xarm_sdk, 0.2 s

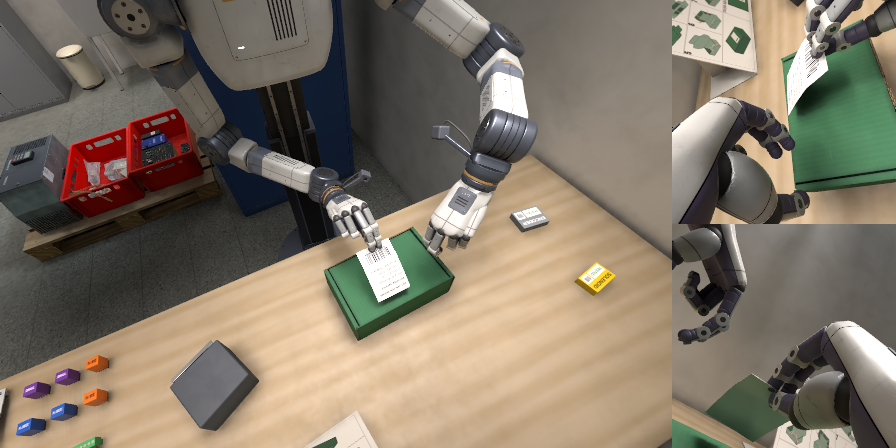R 486 92 175, 88 17 -44, 43 8 90, 0, tips 15 42 124, 23 54 125, 6 52 125, -10 43 56, -22 42 51. L 519 232 183, -5 9 -99, -49 86 11, 40, tips 15 -19 125, 23 -74 125, 6 -74 125, -10 -40 66, -21 -39 60. Base. Camera 824 -21 726, -60 8 -79, 26 96 -11
right.set_servo_cartesian([485.6, 92.4, 175.3, 115.9, 0.1, 100.7])
right.set_gripper_position(0)
right.move_thumb(14.6, 42.3, 124.2)
right.move_index(22.9, 53.8, 125.2)
right.move_middle(6.2, 52.5, 125.0)
right.move_ring(-10.3, 43.0, 56.2)
right.move_little(-21.9, 41.8, 50.6)
left.set_servo_cartesian([519.3, 231.6, 183.1, 173.9, 0.0, -150.3])
left.set_gripper_position(352)
left.move_thumb(15.3, -19.4, 124.7)
left.move_index(23.5, -74.2, 125.3)
left.move_middle(6.3, -74.2, 125.1)
left.move_ring(-9.7, -40.4, 66.0)
left.move_little(-21.4, -38.9, 60.0)
base.move(0.0, 0.0, 0.0)

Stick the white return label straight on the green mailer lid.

right.set_servo_cartesian([482.1, 91.9, 164.4, 116.1, 1.1, 101.2])
right.move_thumb(14.7, 54.4, 119.9)
right.move_index(21.8, 47.8, 122.9)
right.move_middle(5.5, 44.5, 120.9)
right.move_ring(-10.1, 42.8, 56.1)
right.move_little(-21.4, 41.4, 50.8)
left.set_servo_cartesian([519.6, 231.5, 183.1, 173.9, 0.0, -150.3])
left.set_gripper_position(356)
left.move_thumb(15.4, -19.1, 124.7)
left.move_index(23.8, -74.3, 125.4)
left.move_middle(6.3, -74.6, 125.2)
left.move_ring(-9.8, -40.6, 65.9)
left.move_little(-21.6, -38.7, 59.6)
base.move(0.0, -0.1, 0.0)
